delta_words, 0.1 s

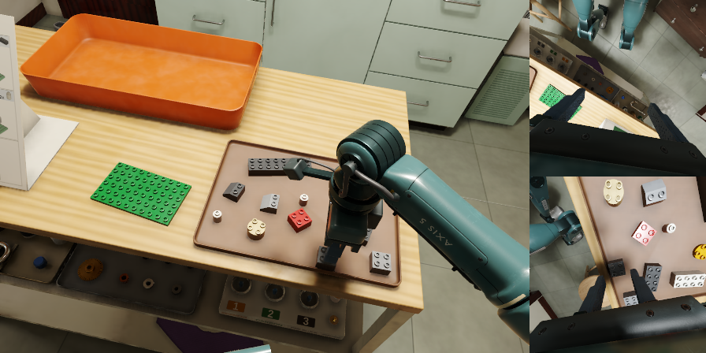R 145 520 295, 0 100 0, 21 0 98, 44. L -368 372 208, 0 100 0, -98 0 -19, 110. Base. Camera 589, 5 78 63, 100 -7 0

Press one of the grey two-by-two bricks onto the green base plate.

R left 1 down 9 near 1 B500500500
